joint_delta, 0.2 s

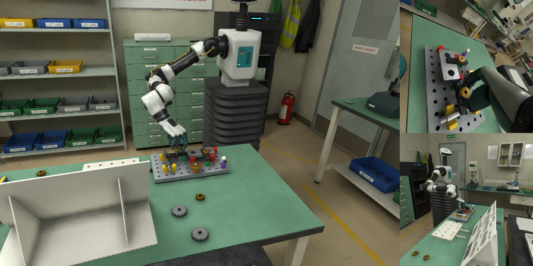R joints 6 62 95 89 -69 -49, 434 -445 89, 3 0 -100, 64 77 2, 23, tips 15 26 124, 24 64 125, 7 65 126, -10 43 56, -22 42 51. Torso joints 352. Base. Camera 1344 -609 624, -86 25 -45, 26 96 3

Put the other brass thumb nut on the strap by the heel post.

R498495497496501496485t501514496i499494498m500492497r500500500l500500500 B500500500
